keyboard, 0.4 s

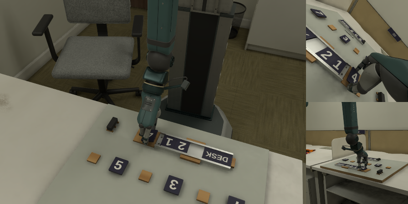R -11 652 514, -1 100 1, -38 0 -93, 28, tips 14 16 124, 15 74 126, 7 44 65. Camera 689, 0 70 71, 100 0 0

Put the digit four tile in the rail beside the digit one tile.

> d4 s2 e1 l1 x15 thumb 0 -1 0 index 0 2 1
